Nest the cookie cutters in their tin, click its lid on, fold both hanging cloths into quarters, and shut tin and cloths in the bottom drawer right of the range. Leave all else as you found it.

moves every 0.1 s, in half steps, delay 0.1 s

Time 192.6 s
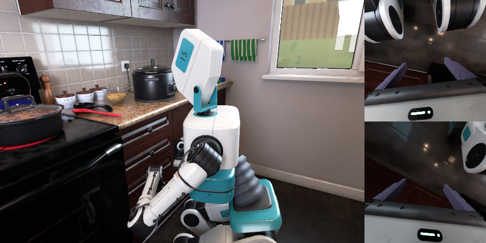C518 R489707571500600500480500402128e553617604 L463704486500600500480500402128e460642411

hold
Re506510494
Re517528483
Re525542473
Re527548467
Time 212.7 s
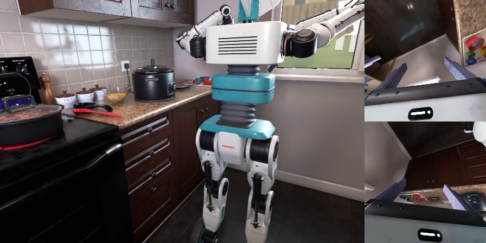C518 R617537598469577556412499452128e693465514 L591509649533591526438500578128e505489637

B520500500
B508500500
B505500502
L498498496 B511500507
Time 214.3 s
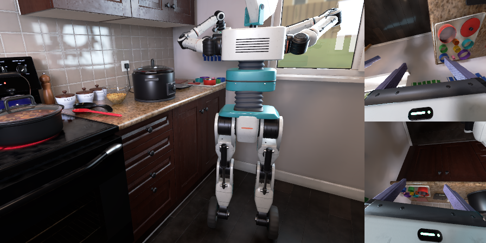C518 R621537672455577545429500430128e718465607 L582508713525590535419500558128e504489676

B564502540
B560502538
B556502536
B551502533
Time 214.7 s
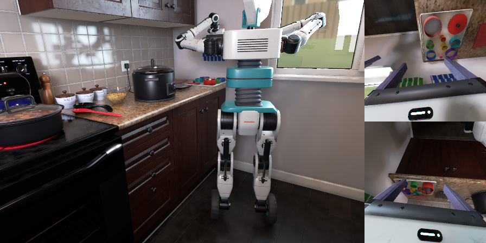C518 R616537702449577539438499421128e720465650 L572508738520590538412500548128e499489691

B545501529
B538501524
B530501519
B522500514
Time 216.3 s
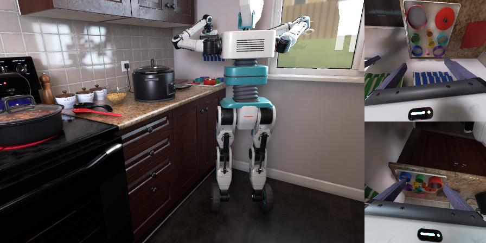C518 R608537727446577534447500415128e716465691 L560509759516590540408500539128e492489706

L484544541496506502500
L482554553496508502500
L478562561496508502500
L478568565498508502500
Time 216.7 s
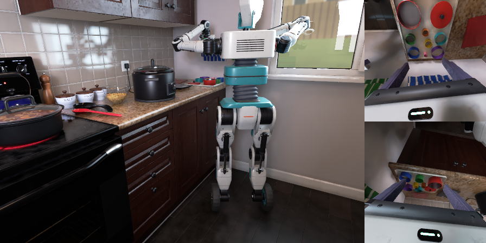C518 R608537727446577534447500415128e716465691 L556521771517592535410500544108e492495707

L475568567498510502500
L476568565498510502500
L480570565498508502500
L482570565498508502500
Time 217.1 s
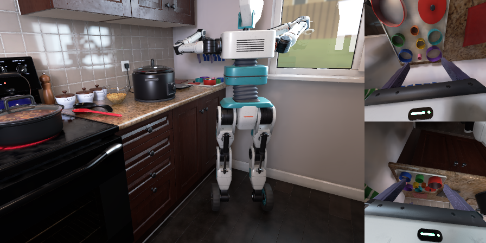C518 R608537727446577534447500415128e716465691 L551535783518593531413500550108e494500708

L490572564498506502500
L498574562500504502500e533516523
L504568556
L506558546
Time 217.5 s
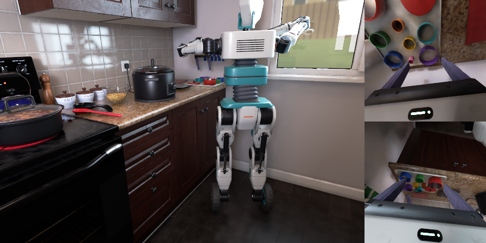C518 R608537727446577534447500415128e716465691 L550553799518594528416501554108e503506715

L505544534
L505530524
L504514512
L502504504
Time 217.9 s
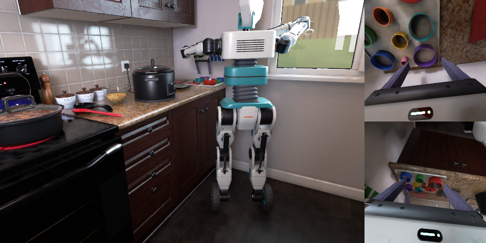C518 R608537727446577534447500415128e716465691 L551560804518594528416500553108e507508717

hold
hold
L502512502
L502526504
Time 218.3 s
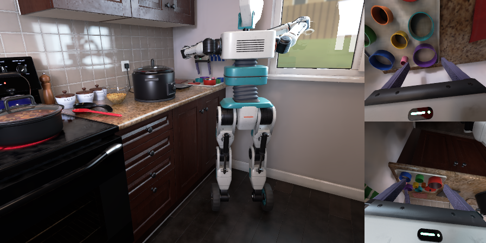C518 R608537727446577534447500415128e716465691 L551561804518594529415500553108e508509717

L502532506
L502532506
L502530506
L504528506
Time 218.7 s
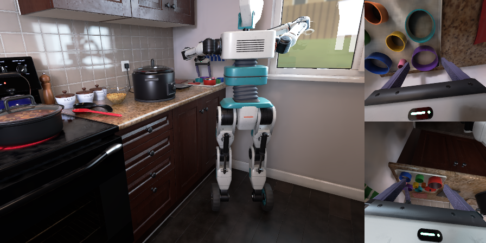C518 R608537727446577534447500415128e716465691 L551568806518594529415500553108e510512717

L502518504
hold
hold
L500498498500500500496
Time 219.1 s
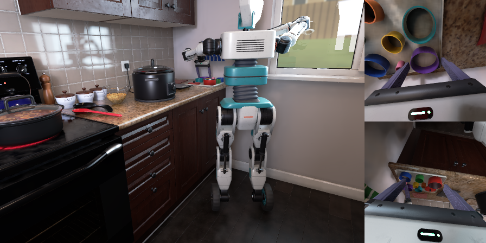C518 R608537727446577534447500415128e716465691 L551571806518594529415500553108e510513718

hold
L500500500
hold
L500500500500500500496
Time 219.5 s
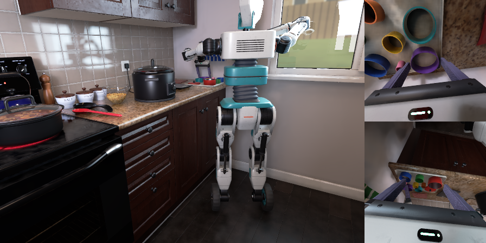C518 R608537727446577534447500415128e716465691 L551571806518594529415500553104e510513717

hold
L500500500500500500496
hold
L500500500500500500496
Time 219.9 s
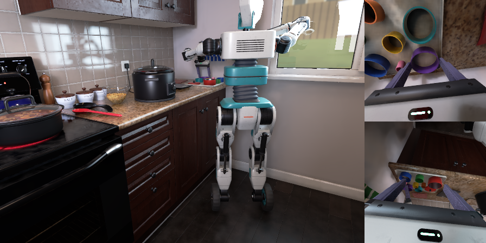C518 R608537727446577534447500415128e716465691 L551571806518594529415500553096e510513717

hold
L500500500500500500496
hold
hold
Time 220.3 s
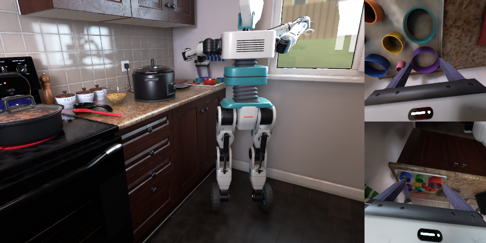C518 R608537727446577534447500415128e716465691 L551571806518594529415500553092e510513717

hold
L500486500
L500468500
L500450500
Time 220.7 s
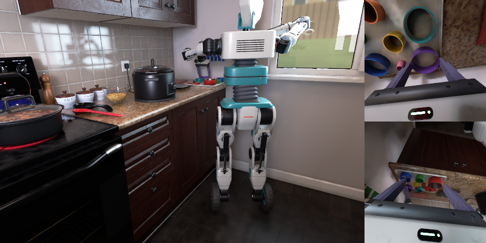C518 R608537727446577534447500415128e716465691 L551567806518594529415500553092e510511718

L500442498
L500444488
L501454474
L504470454e463486481
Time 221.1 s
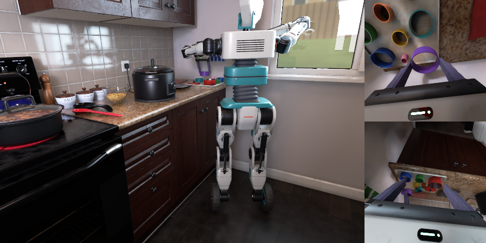C518 R608537727446577534447500415128e716465691 L552555803518594529415500553092e508507717

L504488438
L505498428
L505502424
L505502422
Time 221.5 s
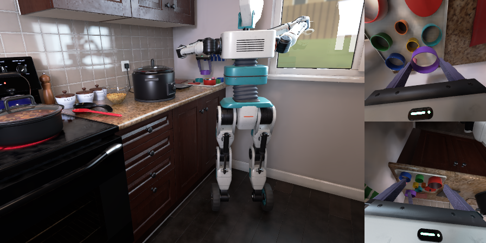C518 R608537727445577534447499415128e716465691 L552554788518594530415499553092e496507709

L505502422
L505502424
L505502424
L505502424
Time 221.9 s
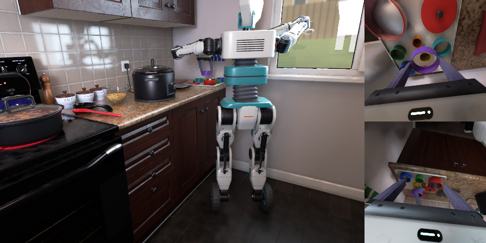C518 R608537727445577534447499415128e716465691 L553554771518594530415499553092e488509701

L505500424
L505502422e473492467
L505502424e475490467
L505500424e477494467
